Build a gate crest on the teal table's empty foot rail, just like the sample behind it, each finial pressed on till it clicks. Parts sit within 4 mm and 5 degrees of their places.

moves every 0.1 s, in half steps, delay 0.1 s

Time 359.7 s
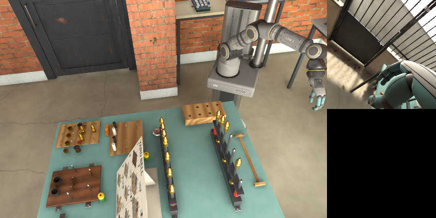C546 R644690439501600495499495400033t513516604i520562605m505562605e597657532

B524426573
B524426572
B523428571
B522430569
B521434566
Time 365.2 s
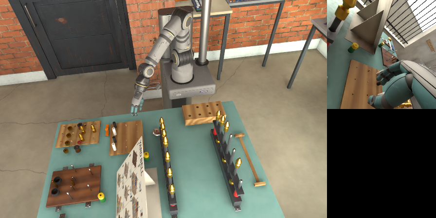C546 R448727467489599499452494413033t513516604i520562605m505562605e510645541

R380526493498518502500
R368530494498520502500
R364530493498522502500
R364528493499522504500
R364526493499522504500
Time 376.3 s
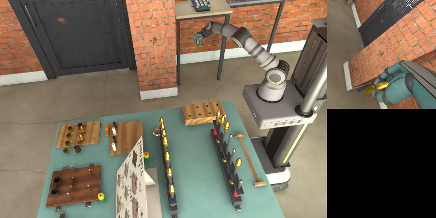C546 R545740639502599514435491575007t511529603i520549605m505550605e590674544

R500498498
R501496492500498500500
R503492480500496500500
R504486458500490500500
R507478436500484500500
R512468413500478500500t502507498m500495497
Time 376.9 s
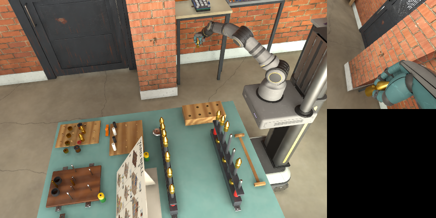C546 R545739635502599515432490573007t511529603i520549605m505550605e592668541

R513460393500472500500
R515456379500468500500
R516454371500466500500
R518454367498466500500
R517452365498466500500
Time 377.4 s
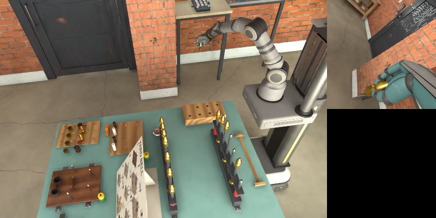C546 R548730613498599516419489557007t513529604i520549605m505549604e607651529

R518454367498466498500
R516454367500466498500
R516454369500466500500
R516454369498466500500
R518452369498466500500
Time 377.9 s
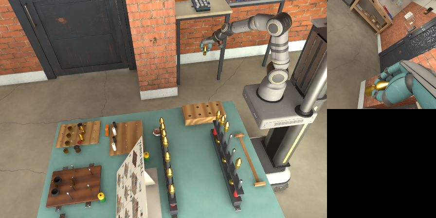C546 R551721585494599515407489536007t513529604i520549605m505549604e629643518

R518452369498466500500
R516452369500466500500
R516454369500466498500
R516454369500466498500
R516452369498466498500
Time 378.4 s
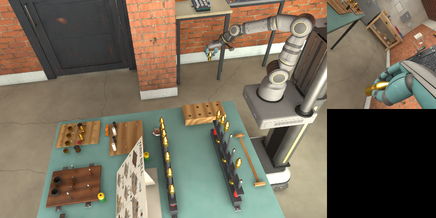C546 R555711557491599514401489512007t513529604i520549605m505549604e651644512

R518452369498466500500
R516452369498466500500
R516454369498466500500
R516454371498466500500
R516454371498464500500
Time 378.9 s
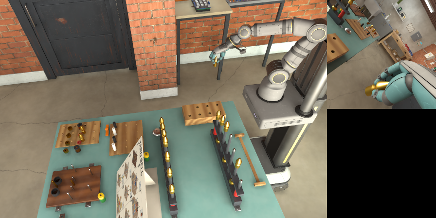C546 R558702530488599511401489488007t513529604i520549605m505549604e665649509

R514452371498466500500t500508498m500496498
R514452369500466500500
R514452369498466498500
R514452369498466498500
R514452369498464498500
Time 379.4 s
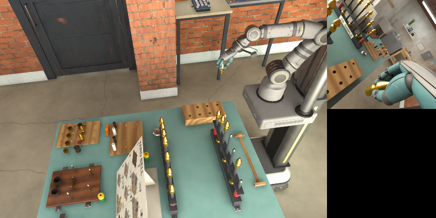C546 R562692503485599508407489464007t512529604i520549605m505549604e670652511

R512456366498466500500
R510460366498464500500
R504468367498466500500
R498476367498464500500
R493488364500464500500
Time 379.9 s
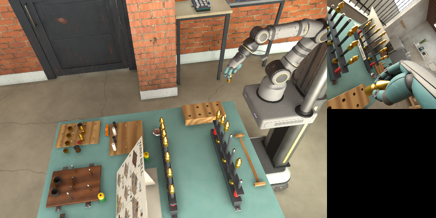C546 R564684475484599505419490442007t512530604i520550605m505548604e664649513

R489496363500464500500
R485500363498464500500
R483502362498464500500
R483504362498464502500
R483504360498464502500i499495499m500498499
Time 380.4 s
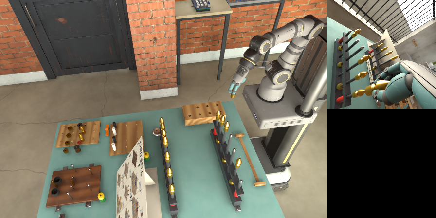C546 R562683446484599501437490423007t512530604i520550605m505548604e647643511

R483504362498464502500
R483504362498464500500
R481504362498464500500
R483504362498466500500
R482510370498468500500
